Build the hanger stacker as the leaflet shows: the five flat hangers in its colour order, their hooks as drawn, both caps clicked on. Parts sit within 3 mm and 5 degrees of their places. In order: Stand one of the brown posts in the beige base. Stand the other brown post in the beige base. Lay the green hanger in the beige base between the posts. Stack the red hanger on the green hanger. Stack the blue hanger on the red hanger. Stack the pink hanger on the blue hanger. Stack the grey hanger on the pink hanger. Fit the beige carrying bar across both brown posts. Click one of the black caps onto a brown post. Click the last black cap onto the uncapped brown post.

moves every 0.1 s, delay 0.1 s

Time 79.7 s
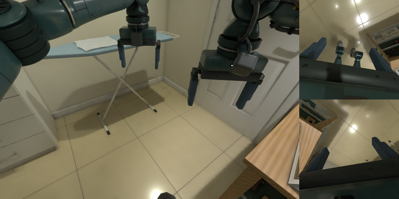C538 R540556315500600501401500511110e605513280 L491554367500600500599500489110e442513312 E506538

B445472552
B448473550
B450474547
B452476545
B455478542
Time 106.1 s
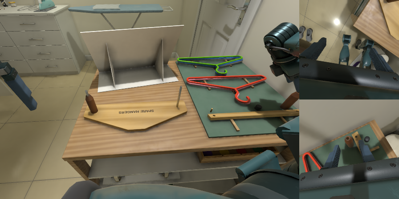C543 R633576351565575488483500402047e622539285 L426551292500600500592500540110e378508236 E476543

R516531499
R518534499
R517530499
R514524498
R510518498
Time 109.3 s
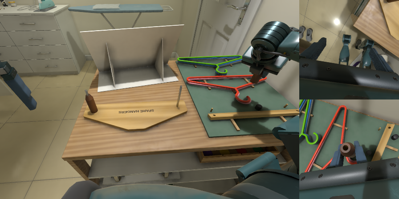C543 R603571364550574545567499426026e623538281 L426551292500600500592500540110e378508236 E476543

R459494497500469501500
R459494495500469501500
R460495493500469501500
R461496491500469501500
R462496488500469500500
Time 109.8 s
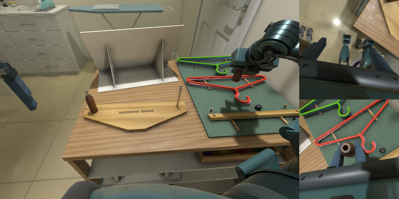C543 R580568362517575564597500476026e625539275 L426551292500600500592500540110e378508236 E476543

R462497486500469500500e503503489
R462497485500469501500e501504491
R463497484500469501500e501504493
R464497483500469501500e500503497
R464498482500469500500
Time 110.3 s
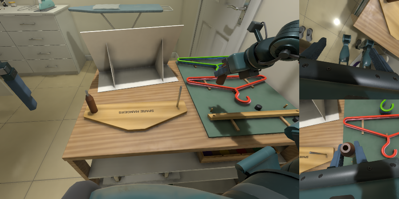C543 R560566354478574563594500533026e626540269 L426551292500600500592500540110e378508236 E476543

R464498482500469500500
R464497482500469500500
R468497483500471500500
R473498485500475500500
R484499491500486501500
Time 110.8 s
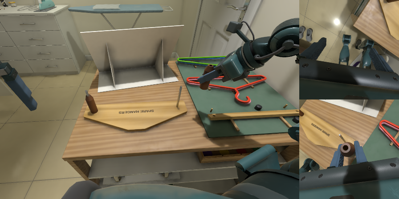C543 R541565344448575542562499578026e625540273 L426552292500600500592500540110e378508236 E476543

R494500497500495500500
R500500500
hold
R499500501
R490501507499500501500
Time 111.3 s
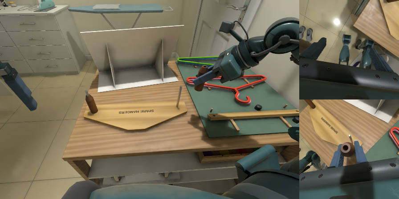C543 R537564342443575535551499586026e625540276 L426552292500600500592500540110e378508236 E476543

R480502514
R473503518
R472504519
R481507513
R492511506
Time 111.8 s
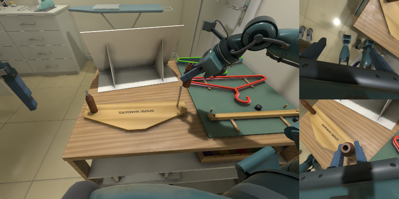C543 R526566349442574534551501586026e620538289 L426552292500600500592500540110e378508236 E476543

R499512501
R500512500
R500507500
R500502500
hold
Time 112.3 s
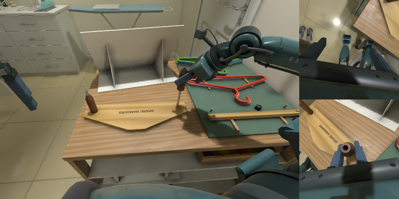C543 R524571351442574534551501586026e619539291 L426552292500600500592500540110e378508236 E476543

hold
R500513500
R500526500
R501534500
R501536500
R500536500
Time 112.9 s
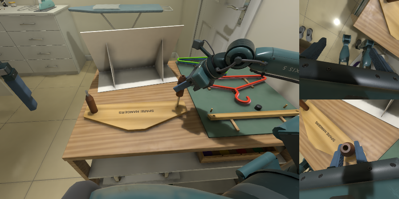C543 R524580351442574534551501586026e619539291 L426552292500600500592500540110e378508236 E476543

R500533500
R501525500
R501516500
R501508500
R501504499499500500518
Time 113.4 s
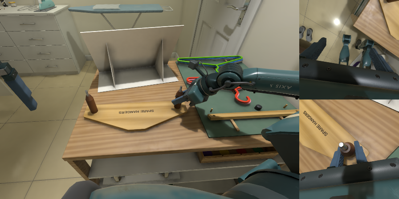C543 R524595351442574534551501586026e619540292 L426552292500600500592500540110e378508236 E476543

hold
hold
hold
hold
hold
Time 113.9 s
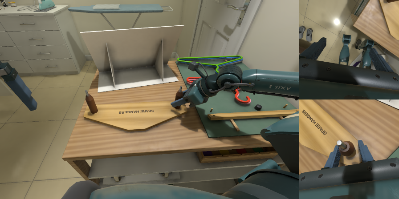C543 R524596351442574533551501586044e619540292 L426552292500600500592500540110e378508236 E476543

R505491497
R511481495500501500500
R519474497500502499500
R524472503499504499490e509498479
R529478516498508499500e506500487
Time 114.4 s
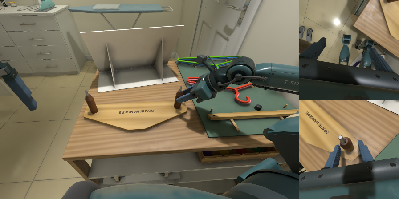C543 R530587349443575535553501585044e621539286 L426551292500600500592500540110e378508236 E476543

R533485531498511499500e502501496
R534491539498513498500e499500504
R534493541497514498500e497500509
R534492541497515498500e495500512
R535492541498515498500
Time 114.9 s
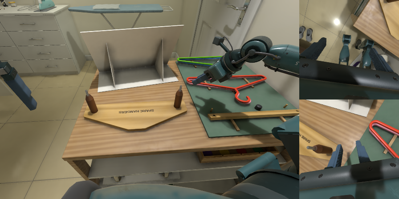C543 R548580367454578542570503571034e622539285 L426551292500600500592500540110e378508236 E476543

R534492541498514498500
R535493541497514498500
R534494541497515497500
R534495540498515497500
R534497541498514498500
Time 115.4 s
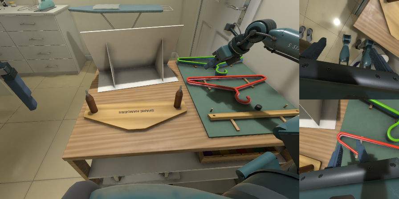C543 R566576389469582548587504549034e617539294 L426551292500600500592500540110e378508236 E476543

R535500542498514498500e483497526 Le500500500
R534503542498515497500
R533504541498515497500
R532507540498514497500
R531507540498513497500
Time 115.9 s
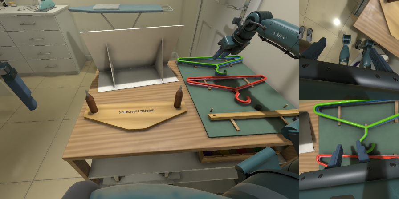C543 R585577412485585550597503525034e607538308 L426551292500600500592500540110e378508236 E476543

R526506534498512498500
R520505527499510498500
R512502515
R505500506
hold
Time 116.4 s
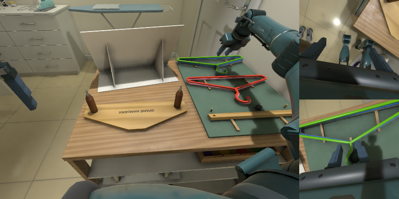C543 R595580425495587549600501509034e589538323 L426551292500600500592500540110e378508236 E476543

hold
hold
hold
R499509500499500500500
R498518499
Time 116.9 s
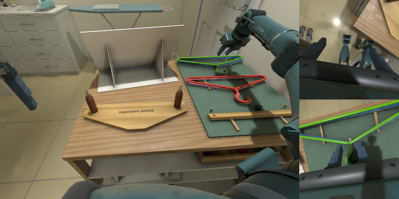C543 R595580426495587550600501509034e589538324 L426551292500600500592500540110e378508236 E476543

R497525499
R498528499
R498526499
R499520499
R500515500
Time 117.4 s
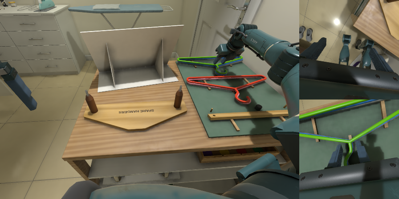C543 R594594425495587549600501509034e589543323 L426551292500600500592500540110e378508236 E476543

R500512500
R500507500
hold
R500500500
hold
R500500500500500500466
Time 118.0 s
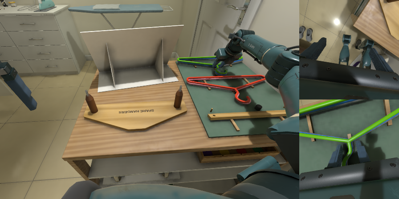C543 R594598425495587549600501509034e589545323 L426551292500600500592500540110e378508236 E476543

hold
hold
hold
hold
hold
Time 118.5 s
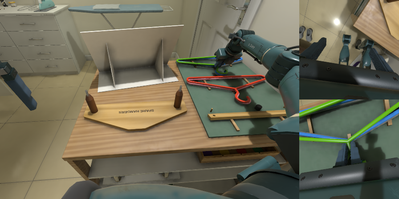C543 R594598425495587549600501509009e589545323 L426551292500600500592500540110e378508236 E476543

R500499500
R500492499
R501479494
R501470483
R502468472500501500500
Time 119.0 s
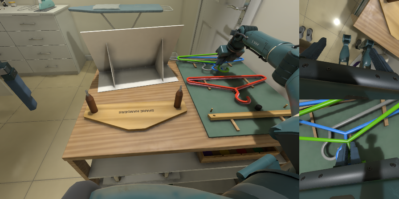C543 R594592423495587549600501509008e591543322 L426551292500600500592500540110e378508236 E476543

R503473460
R502480451500500500500
R502486447
R502489446
R502492446
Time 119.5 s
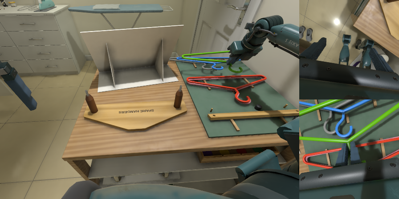C543 R596580399496587550600499508008e613539301 L426551292500600500592500540110e378508236 E476543

R503493446
R503493447
R504493448e515504454 Le500500500
R504493449e511507455
R504493450
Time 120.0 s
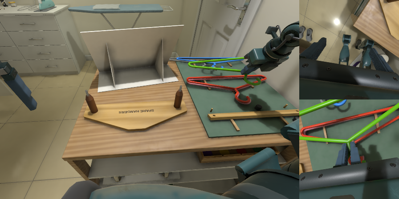C543 R598576371497587550600499508008e625539276 L426551292500600500592500540110e378508236 E476543

R502493451
R499493453499500501500
R490493458e500505465
R480494463e499507474
R468495474500501500500
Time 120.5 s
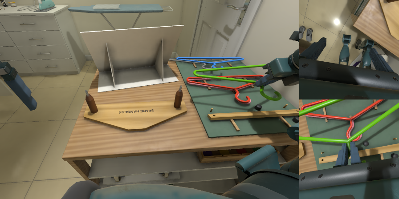C543 R596572346497587550600500508008e627542253 L426551292500600500592500540110e378509236 E476543

R460497486
R452498498
R446499505499501500500
R439499507
R434500506
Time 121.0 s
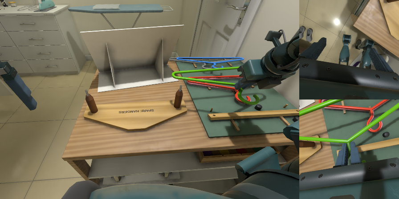C543 R571571342498587549600499505008e627540261 L426551292500600500592500540110e378508236 E476543

R431500504
R429500501501501501500
R428500495e453495579 Le500499500
R428499489500501500500
R431499484
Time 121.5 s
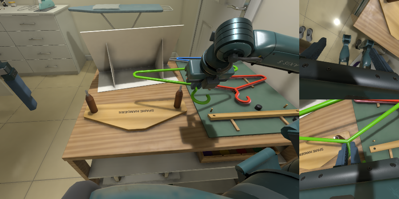C543 R534571341498587550600499504008e612538303 L426551292500600500592500540110e378508236 E476543

R435501481500501500500e429492553
R441500479e432484539
R446499477500501501500e436472526
R453499476500501501500e443465515
R458499477e447462506
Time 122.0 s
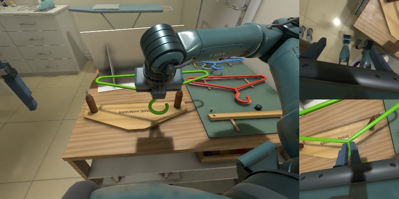C543 R502571330500587549600499502008e576530329 L426552292500600500592500540110e378508236 E476543

R463500480e453472502
R468500485500500501500e460486501
R480500491
R493500497500500500500
hold
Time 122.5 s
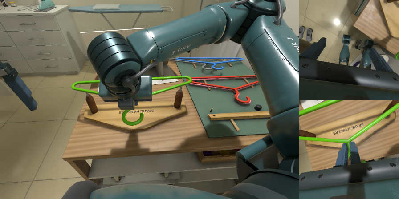C543 R486571322500587549600500501008e553518331 L426552292500600500592500540110e378508236 E476543

hold
R501509500500500501500
R503519499
R503530499
R502537500
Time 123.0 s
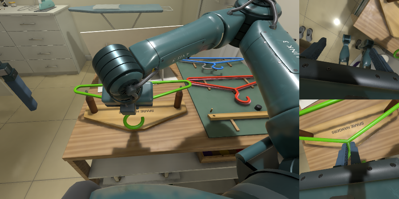C543 R487577322499587549600501501008e553520332 L426552292500600500592500540110e378508236 E476543

R501541500
R500540500
R500535500
R500528500e495514501
R501521499e497508501
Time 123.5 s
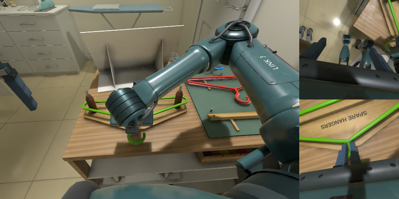C543 R487597322499587549600501501008e551532334 L426552292500600500592500540110e378508236 E476543

R501515499
R500508500
hold
hold
R500502500499499500514
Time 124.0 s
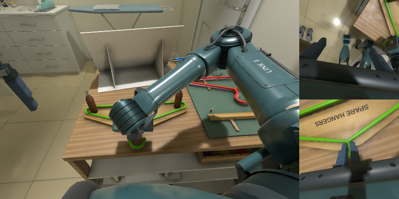C543 R487602322499587549600501501008e549535334 L426552292500600500592500540110e378509236 E476543

hold
hold
R498501501500500500500
R497499501
R496490502
